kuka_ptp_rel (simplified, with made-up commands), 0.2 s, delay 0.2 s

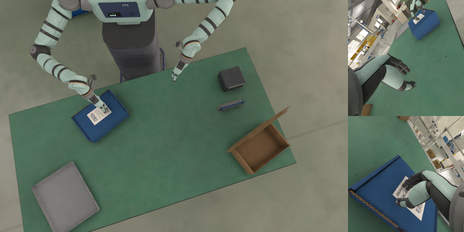R joints 61 50 -47 100 86 -81 40, 546 -134 99, -7 -5 -100, 78 62 -9, 34, tips 13 16 104, 18 62 106, 3 63 105. L joints 53 105 -60 136 78 -33 35, 405 278 137, 7 -5 -100, -82 57 -8, 27, tips 13 -19 104, 17 -59 105, 4 -59 105. Torso joints 226. Base. Camera 913 242 1259, -25 1 -97, 4 100 0

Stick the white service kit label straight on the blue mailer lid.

R: PTP_REL {A1 -0.21, A2 1.38, A3 1.47, A4 -0.32, A5 1.05, A6 1.16, A7 -2.17}
R: GRIP(33.7)
R: SET_index({index_x -0.2, index_y 0.1, index_z -1.1})
L: PTP_REL {A1 -0.05, A2 0.15, A3 0.00, A4 0.11, A5 -0.09, A6 0.13, A7 0.02}
L: GRIP(27.2)
